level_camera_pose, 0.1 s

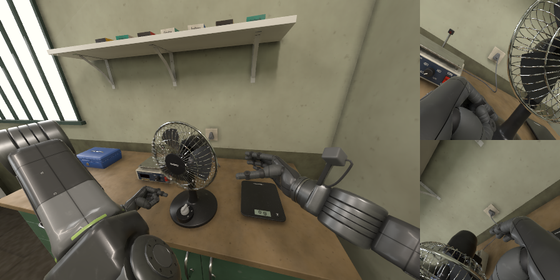R 93 220 349, -90 11 42, 42 -2 91, 96, tips 15 -11 123, 21 104 125, 4 104 125, -13 105 121, -28 103 103. L -200 408 437, 96 21 18, 13 22 -97, 0, tips 21 -44 81, 17 -48 124, 7 -43 74, -10 -40 66, -23 -39 60. Camera 505, -2 37 93, 100 4 0
R523555337410511542542498591096t500500500i500500500m500500500r500500500l500500500 L450602359596521518513522403000t500500500i500500500m500500500r500500500l500500500

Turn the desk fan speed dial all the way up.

Rt500499500i501500500 L452602355594528518508532406000
